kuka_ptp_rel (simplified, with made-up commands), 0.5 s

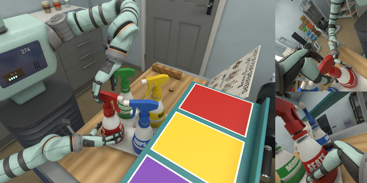R joints 37 31 -51 105 25 -21 109, 474 67 75, -5 97 -24, 100 5 0, 81, tips 12 -10 103, 20 89 104, 6 90 105. L joints 102 64 -78 101 144 -68 -16, 473 80 250, 0 -1 -100, -3 100 -1, 56, tips 13 -5 104, 20 -73 106, 5 -74 105. Torso joints 228. Base. Camera 792 -189 607, -44 61 -66, 82 57 -2

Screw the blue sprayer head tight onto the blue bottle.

R: PTP_REL {A1 8.51, A2 11.21, A3 -4.41, A4 -4.77, A5 5.60, A6 10.59, A7 1.70}
L: PTP_REL {A1 17.16, A2 3.99, A3 -13.60, A4 7.81, A5 -23.92, A6 10.52, A7 50.88}
L: GRIP(54.5)
L: SET_thumb({thumb_x 0.0, thumb_y -1.1, thumb_z 0.0})
L: SET_index({index_x 0.0, index_y 1.2, index_z 0.0})
L: SET_middle({middle_x 0.1, middle_y 1.3, middle_z 0.2})
